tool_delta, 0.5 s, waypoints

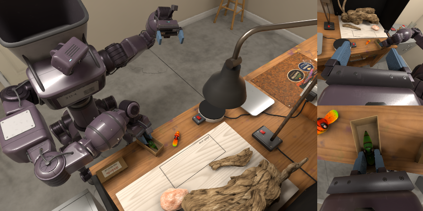R -82 842 503, 34 90 -29, -62 -1 -78, 24. L 42 571 867, 18 21 -96, -97 -11 -20, 94. Camera 882, -2 77 64, 100 3 0

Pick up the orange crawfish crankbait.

R504500493500500500500 L493495509500499500460
